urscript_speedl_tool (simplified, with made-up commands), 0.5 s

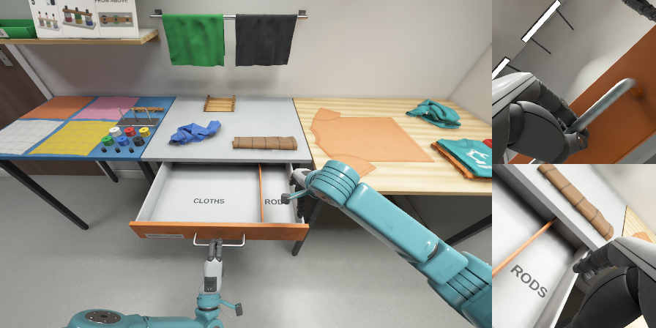R 151 473 334, 0 100 1, 1 -1 100, 96, tips 15 -10 124, 21 103 125, 4 104 125. L -88 615 256, 0 23 97, 0 97 -23, 0, tips 14 -44 123, 20 -51 124, 4 -46 122. Base. Head 0 45. Camera 1291, 0 71 71, 100 0 0

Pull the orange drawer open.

right: speedl(in_tool([0.000, 0.000, 0.000, 0.00, 0.00, 0.00]), a=5)
right: rq_move(0)
right: set_thumb([0.000, 0.000, 0.000])
right: set_index([0.000, 0.000, 0.000])
right: set_middle([0.000, 0.000, 0.000])
left: speedl(in_tool([0.000, 0.000, 0.000, 0.00, 0.00, 0.00]), a=5)
left: rq_move(255)
left: set_thumb([0.000, 0.000, 0.000])
left: set_index([0.000, 0.000, 0.000])
left: set_middle([0.000, 0.000, 0.000])
set_base([-0.043, 0.000, 0.000])
set_head([0.00, 0.00])
